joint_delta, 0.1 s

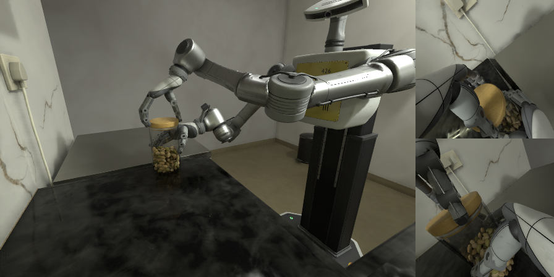R joints 30 27 -40 109 -16 -66 133, 724 -108 84, 69 60 -41, 66 -75 0, 93, tips 10 -5 133, 25 104 136, 7 103 136, -11 103 131. L joints 82 12 -55 78 41 -97 70, 724 -114 180, -2 3 -100, -100 0 2, 92, tips 10 5 134, 25 -102 136, 6 -106 135, -11 -103 131. Torso joints 666. Camera 870 552 329, -40 -86 -31, -90 43 -2

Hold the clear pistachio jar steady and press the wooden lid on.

R499500501499499503501485t498532501i499487502m500490500r500492501 L494499496500495505502485t501463501i498521501m500516500r501506500
